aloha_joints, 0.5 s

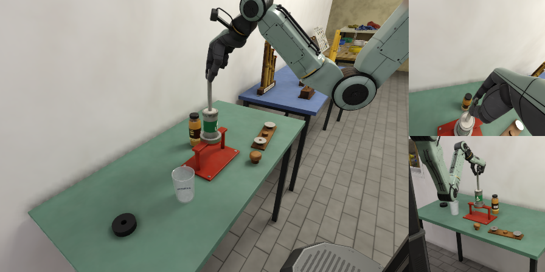R joints -28 19 115 -23 -98 57, 624 225 1180, 18 29 -94, 84 -54 0, 3, tips 20 39 148, 22 68 150, 8 55 76, -13 51 68. Torso joints 837. Camera 94 780 1401, 61 -60 -52, -71 -70 -3
[-0.494, 0.334, 2.007, -0.404, -1.712, 0.988, 0.03, 0.020, 0.039, 0.148, 0.022, 0.068, 0.150, 0.008, 0.055, 0.076, -0.013, 0.051, 0.068, 0.837]

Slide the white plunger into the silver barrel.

[-0.494, 0.246, 1.912, -0.400, -1.543, 1.060, 0.00, 0.023, 0.052, 0.144, 0.024, 0.056, 0.146, 0.008, 0.054, 0.076, -0.013, 0.051, 0.068, 0.837]
